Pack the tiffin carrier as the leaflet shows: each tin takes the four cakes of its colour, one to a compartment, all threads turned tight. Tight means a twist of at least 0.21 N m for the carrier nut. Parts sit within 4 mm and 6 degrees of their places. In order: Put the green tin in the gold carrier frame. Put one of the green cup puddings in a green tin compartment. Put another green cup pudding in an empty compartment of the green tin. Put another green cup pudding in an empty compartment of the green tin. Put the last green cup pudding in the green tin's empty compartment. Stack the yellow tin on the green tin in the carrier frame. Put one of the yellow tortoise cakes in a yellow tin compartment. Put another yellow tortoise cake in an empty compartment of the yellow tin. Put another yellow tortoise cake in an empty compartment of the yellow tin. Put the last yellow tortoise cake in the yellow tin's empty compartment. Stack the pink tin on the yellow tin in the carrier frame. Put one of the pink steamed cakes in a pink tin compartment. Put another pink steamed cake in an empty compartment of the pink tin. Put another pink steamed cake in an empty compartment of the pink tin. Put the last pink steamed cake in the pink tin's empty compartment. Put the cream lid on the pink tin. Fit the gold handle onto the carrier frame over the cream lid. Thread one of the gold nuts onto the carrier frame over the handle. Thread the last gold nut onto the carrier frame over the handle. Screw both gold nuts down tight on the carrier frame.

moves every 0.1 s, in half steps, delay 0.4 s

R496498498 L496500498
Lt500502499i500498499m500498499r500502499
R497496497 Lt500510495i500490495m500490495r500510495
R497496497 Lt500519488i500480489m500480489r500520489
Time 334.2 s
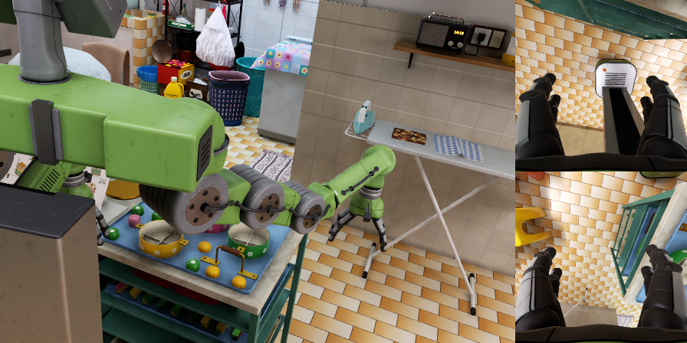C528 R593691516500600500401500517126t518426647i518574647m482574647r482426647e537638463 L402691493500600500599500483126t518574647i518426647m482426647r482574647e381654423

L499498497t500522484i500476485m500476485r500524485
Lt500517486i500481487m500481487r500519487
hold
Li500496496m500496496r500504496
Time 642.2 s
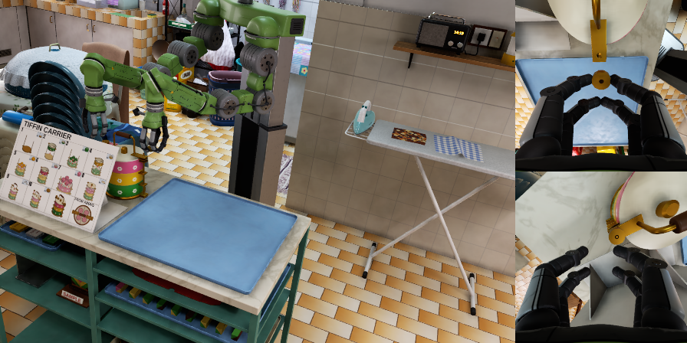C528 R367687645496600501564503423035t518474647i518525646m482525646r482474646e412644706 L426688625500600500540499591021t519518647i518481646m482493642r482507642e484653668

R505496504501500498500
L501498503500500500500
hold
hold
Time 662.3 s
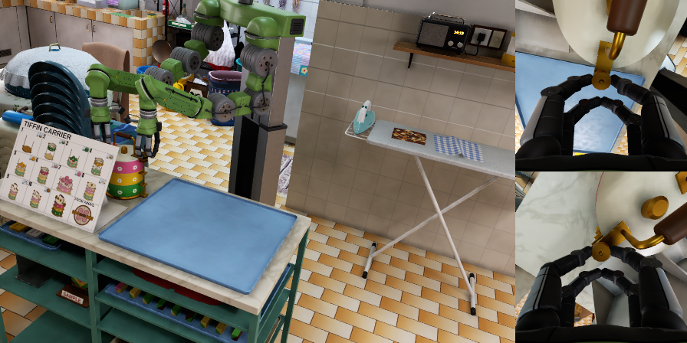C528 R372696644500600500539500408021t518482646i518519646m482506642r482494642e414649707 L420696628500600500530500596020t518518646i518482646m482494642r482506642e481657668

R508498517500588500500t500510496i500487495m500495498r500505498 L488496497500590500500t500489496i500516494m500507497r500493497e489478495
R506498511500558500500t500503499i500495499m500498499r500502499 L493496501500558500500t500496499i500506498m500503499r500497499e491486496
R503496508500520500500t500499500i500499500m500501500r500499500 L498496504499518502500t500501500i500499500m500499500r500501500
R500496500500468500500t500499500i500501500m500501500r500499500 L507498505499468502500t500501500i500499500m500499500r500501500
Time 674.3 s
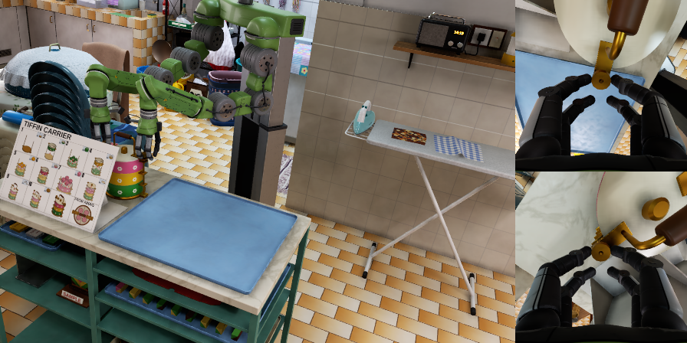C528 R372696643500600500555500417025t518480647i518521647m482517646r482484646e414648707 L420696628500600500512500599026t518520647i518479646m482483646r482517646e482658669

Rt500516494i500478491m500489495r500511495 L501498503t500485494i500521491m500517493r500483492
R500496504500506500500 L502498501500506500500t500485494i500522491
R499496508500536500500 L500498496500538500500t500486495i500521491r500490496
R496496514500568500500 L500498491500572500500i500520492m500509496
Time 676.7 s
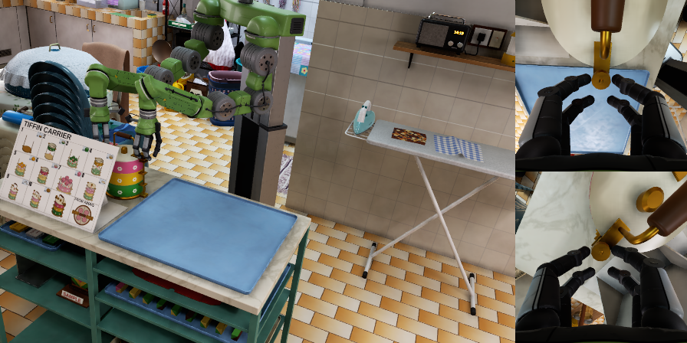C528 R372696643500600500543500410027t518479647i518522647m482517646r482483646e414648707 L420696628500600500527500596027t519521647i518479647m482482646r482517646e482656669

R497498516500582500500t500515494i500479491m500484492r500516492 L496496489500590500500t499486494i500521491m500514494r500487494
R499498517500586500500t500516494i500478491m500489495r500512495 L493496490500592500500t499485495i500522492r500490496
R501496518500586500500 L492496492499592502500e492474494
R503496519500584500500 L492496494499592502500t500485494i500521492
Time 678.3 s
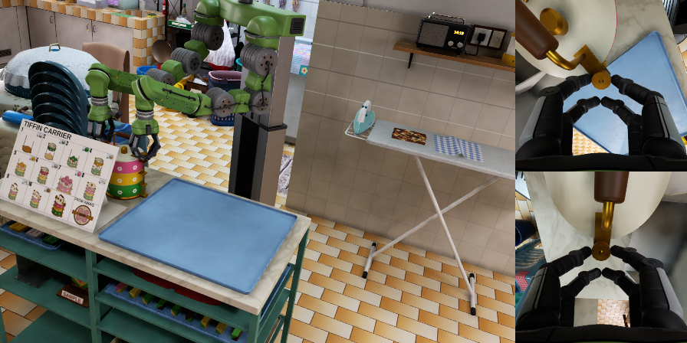C528 R372696646499600500479500402027t518479646i518521647m482509643r482492643e415650709 L418696625500600500583500555027t518522647i518479647m482491643r482508643e481652668

R505498498500452500500t500505500i500495499 L502498510500448500500t500499499i500503499
R503498503500492500500t500503499i500495498m500497499r500503499 L500498504500492500500t500493497i500510496m500509496r500491496
R499496508500536500500t500508497i500486495m500489496r500511496 L500498496500538500500t500488495i500518493m500517493r500484493
R496498514500568500500t500513494i500479491m500482492r500518492 L500498491500574500500t500485494i500522491m500519491r500481491
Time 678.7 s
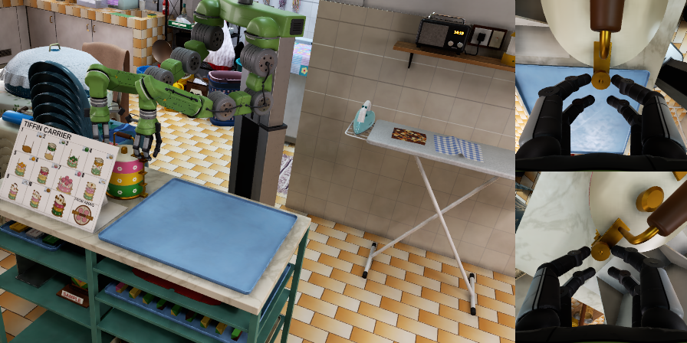C528 R372696643500600500543500410026t518479646i518521647m482518646r482483646e415648707 L420696628500600500527500596026t518521647i518479647m482483647r482517646e482656669

R497498516500582500500t500514494i500478491m500483492r500517492 L496498489500590500500m500512494r500488494
R499498517500584500500t500515494i500478491m500488495r500512495 L493498490500592500500t500485494i500521491m500511495r500489495
R501498518500584500500 L492496492500590500500i500521492
R503496519500584500500 L492496494500592500500e490476493
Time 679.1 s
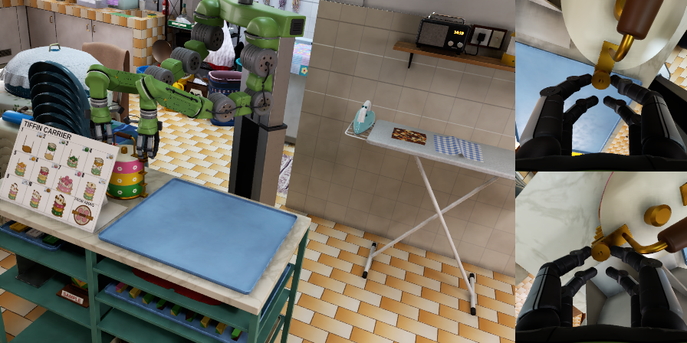C528 R372696643500600500552500415023t518481646i518519646m482513645r482488645e415648707 L420696628500600500516500599022t518519646i518481646m482492643r482508643e482657669

R505496518500584500500 L489498495499592502500e492476494
R506498516500578500500t501511496i500483494m500492496r500508496 L490498498499586502500t500489496i500516494m500508496r500492496e492480494
R505496513500554500500t500504499i500494499m500497499r500503499 L493496501500558500500t500496499i500505498m500503499r500497499e491488496
R503496508500518500500t500499500i500500499m500501500r500499500 L498498504500518500500t500501500i500499500m500499500r500501500
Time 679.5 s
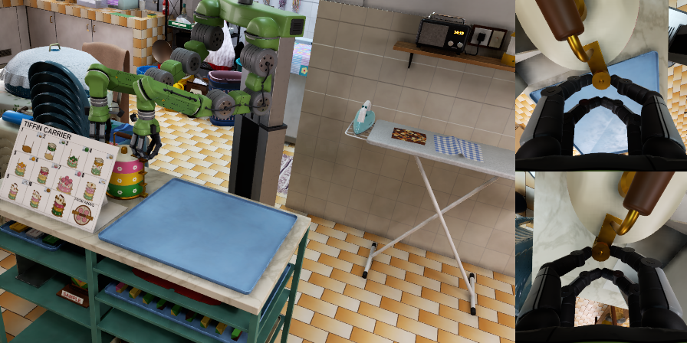C528 R372696646500600500493500400020t518482646i518518646m482506643r482495643e414650708 L419696626501600500574500567021t518518646i518482646m482495643r482506642e481653668

R500498500500470500500t500499500i500501500m500501500r500499500 L507498505500468500500t500501500i500499500m500499500r500501500
R498498495500432500500t500498500i500501500m500502500r500498500 L513498506500426500500t500502500i500499500m500498500r500502500
R498498490500416500500t500498500i500501500m500502500r500498500 L514498508500408500500t500502500i500498500m500498500r500502500
R500498489500412500500t500494500i500504500m500508501r500492501e496482494 L515498511500404500500t500505500i500495500m500492501r500508501e505516504
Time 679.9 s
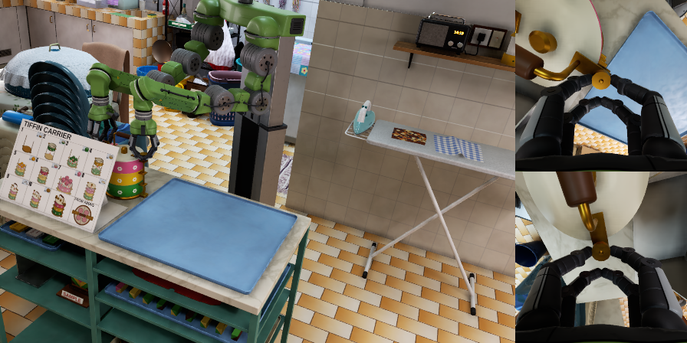C528 R372696648500600500444500417021t518482646i518519647m482506643r482494643e415653710 L416696624500600500599500516022t519519646i518481646m482494643r482506643e479649667

R502498490500410500500t500494500i500505499m500513502r500487502e498486490 L511500514500404500500m500487503r500513503e505514504
R502498490500410500500t500503500i500497500m500506503r500494503e500486491 L511500516500404500500t500497500i500504500m500494503r500506503
R507496490500412500500t500504500e500484491 L508498517500404500500i500505500
R508496492500418500500t500504500i500496500e503486493 L504498515501412498500i500505500r500498501
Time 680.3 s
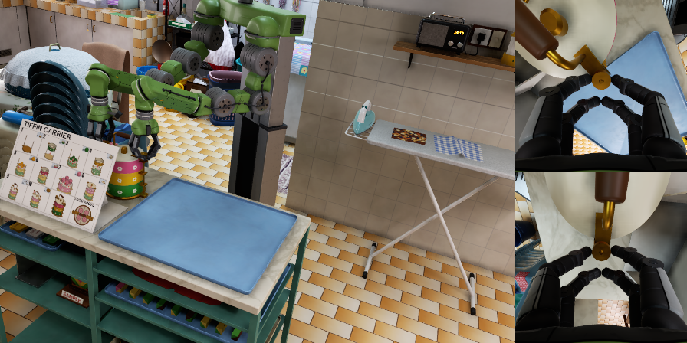C528 R372696646500600500479500402027t518479646i518522647m482508643r482492643e415651709 L418696625500600500584500555027t518522646i518479647m482492643r482509643e480652667

R506498496500448500500t500504500i500495500 L502498510501444498500t500495500i500500499
Rt500503500i500495499m500496499r500504499 L502498505t500499500i500502499
Rt500508498i500488496m500488496r500512496 Lt500494498i500510497m500508497r500492497
Rt500513495i500481492m500481492r500519492 Lt500489496i500518494m500516494r500484494
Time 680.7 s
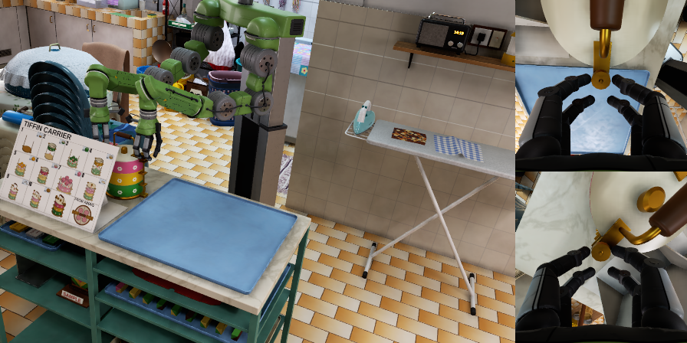C528 R372696643500600500543500410027t518478646i518522647m482517646r482483646e414648707 L420696628500600500527500596027t518521646i518478647m482483646r482517646e482656669

Rt500514494i500479491m500483492r500517492 Lt500486494i500522491m500519491r500481491
Rt500516494i500478491m500488494r500512494 Lm500513494r500488494
R499496506497520501500t500515494i500479492m500489495r500511495 L500498500499520502500t500485494i500522491m500511495r500489495
R497496512497554501500 L500498496499554502500i500522492
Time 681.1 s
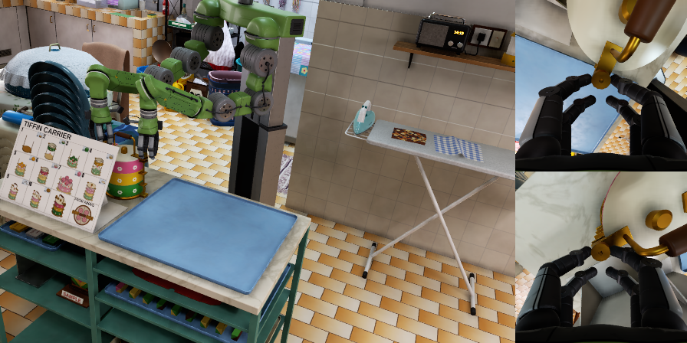C528 R373696643500600500563500422023t518480647i518519647m482512645r482488645e415647706 L420696629500600500503500600023t518519646i518480646m482486646r482515646e482657669

R497496516500578500500i500480492 L498498490500580500500
R497498516500586500500 L494498489500588500500
R499498517500588500500t501514495m500490496r500510496 L492498492500590500500t500486495i500521492m500510496r500490496
R503496519500588500500t501513495i500481493m500491496r500509496 L492498494499590502500t500487495i500519492m500509496r500491496
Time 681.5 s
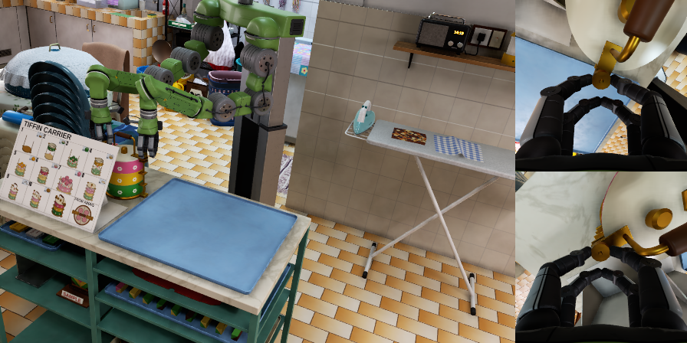C528 R373696643500600500558500419021t518481646i518518646m482506643r482495643e415648707 L420696629500600500508500600020t519518646i518482646m482494642r482506642e482657669

R503498519500588500500 L489498495499590502500i500518493m500508497r500492497e492478494
R505498518500588500500i500482493m500492496r500508496 L488498497500590500500t500488496i500517494m500507497r500494497e491474496
R507496514501570498500t500506498i500491497m500496498r500504498 L491498500498570499500t500494498i500509497m500504498r500497498
R504498511501538498500t499500500i500499500m500499500r500501500 L495498502497538501500t500499500i500501500m500501500r500499500
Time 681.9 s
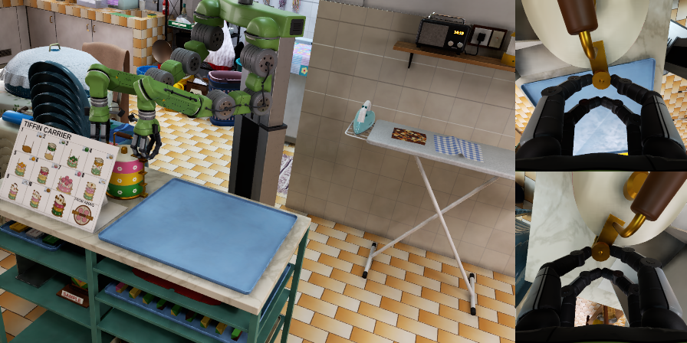C528 R372696645499600500502500400021t518481646i518518646m482506643r482494643e415650708 L419696626500600500565499576020t519518646i518482646m482494643r482506643e481654668

R502498505500496500500t500499500i500501500m500501500r500499500 L503498503499494502500t500501500i500499500m500499500r500501500
R499498497500448500500t500498500i500501500m500501500r500499500 L510498507500448500500t500501500i500498500m500498500r500501500
R497498492500420500500t500498500i500501500m500502500r500498500 L514500508500418500500t500502500i500498500m500498500r500502500
R498496490500410500500t500497500i500502500m500503500r500497500 L513500510500408500500t500502500i500498500m500497500r500502500
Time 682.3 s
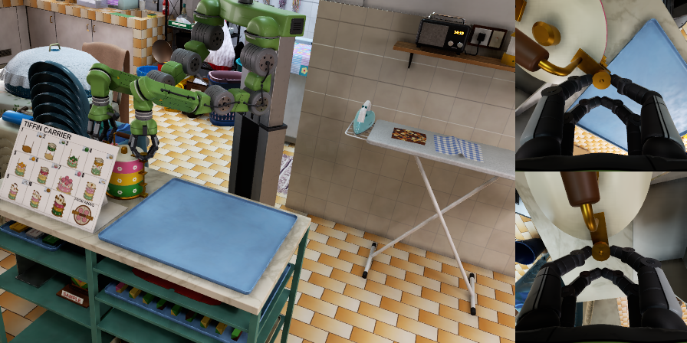C528 R372696648500600500445500417022t519481646i518519646m482506643r482494643e415653710 L417696624501600500597499525021t519519646i518482646m482494643r482506643e480649667

R500496489500410500500t500495500i500506499m500513501r500487501 L513498510500408500500t500506500i500494500m500487502r500512502
R503498488498410499500t500497500i500506499m500514502r500486502 L511498514500410500500m500486502r500514502e501516503
R504498491498410499500t500505500i500499500m500504503r500496503e499490493 L509498515500410500500t500494500i500505500m500496503r500504503e501512503
R508498492500410500500t500505500i500501500m500499502r500501502e501494492 L506500516500408500500t500494500i500505500e499514502
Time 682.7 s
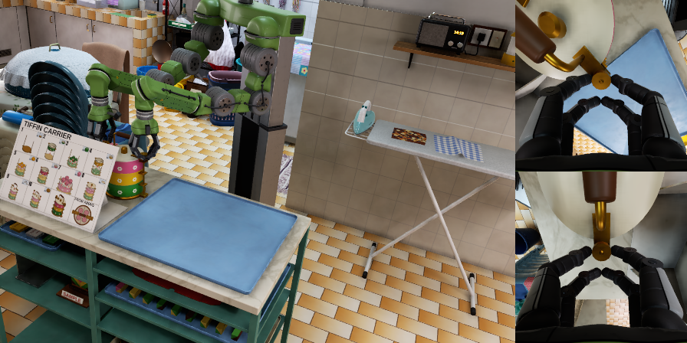C528 R372696647500600500469500405026t518479646i518521647m482508644r482492644e415651709 L418696625500600500586500551026t519521647i518479647m482492643r482508644e480652668

R507498494500432500500t500505500 L503500512500430500500t500494500i500506500m500503501r500497501
Rt500501500i500499500 Lt500498499i500502499
R502498505500516500500t500504499i500492499m500494498r500506498 L500498500500516500500t500493498i500510497m500508497r500492497
R499500513499556502500t500510497i500484496m500487495r500513495 L499498493500556500500t500487495i500518493m500516493r500484493
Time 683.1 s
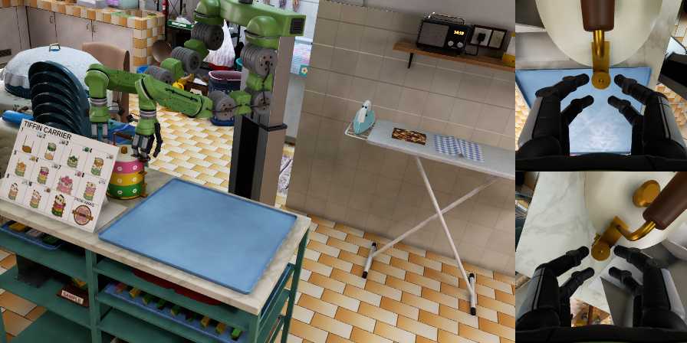C528 R372696644500600500535500406034t518477646i518526646m482520646r482481646e414648707 L420696627500600500535500594033t519525647i518476647m482481646r482519646e482656669

R497500516499578502500t500515494i500479492m500481491r500519491 L498498490500580500500t500484494i500523491m500519491r500480491
R497498516500586500500i500482493m500485493r500515493 L496498489500588500500t500486495i500519493m500511495r500489495
R500498515500586500500t500515494i500480493m500488495r500512495 L496496489500588500500t500486494i500519492r500492496
R502496516500586500500 L493496490500588500500t499487495i500518493
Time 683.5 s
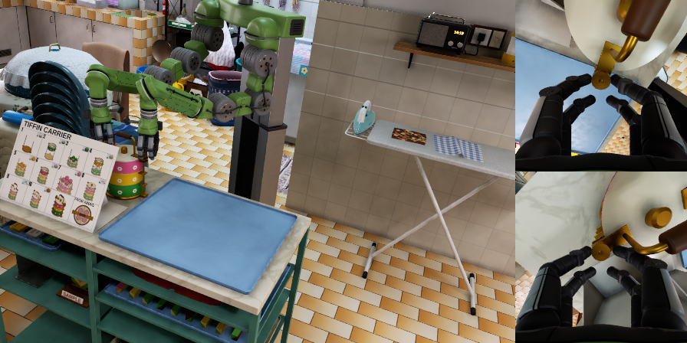C528 R372696643500600500557500418028t518480647i518524646m482516646r482485646e414648706 L420697629500600500510500599025t519520647i518479647m482485646r482515646e482657669

R503496517500586500500i500481493 L492498494499588502500i500517494m500507497r500494497e492474494
R506498516500586500500t500514495m500489495r500511495 L488496497499586502500m500506497
R505498513500568500500t500507498i500490497m500494498r500506498 L492496499497568501500t500494498i500509497m500503499r500497499
R502498510500538500500t500500499i500499500m500499500r500501500 L496498500498538499500t501500500i500501500m500501500r500499500
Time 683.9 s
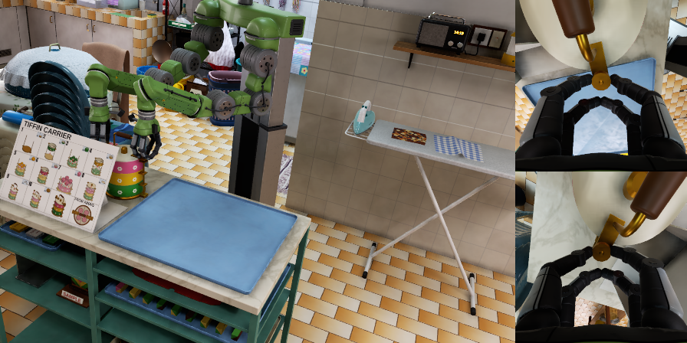C528 R372696646500600500500500400020t518483646i518519645m482506642r482495642e415651708 L419697626500600500566499575021t519519646i518481646m482494642r482506642e481654668

R500498504500496500500t500499500i500501500m500501500r500499500 L501498503500494500500t501501500i500499500m500499500r500501500
R497498497500448500500t500499500i500502500m500501500r500499500 L508498506500448500500t500502500i500499500m500498500r500501500
R497498492500420500500t500498500i500502500m500502499r500498499 L514498508500418500500t500502500i500498500m500498500r500502500
R499496488500410500500t500498500i500502500m500503500r500497500 L513498510500410500500t500502500i500497500m500497500r500503500
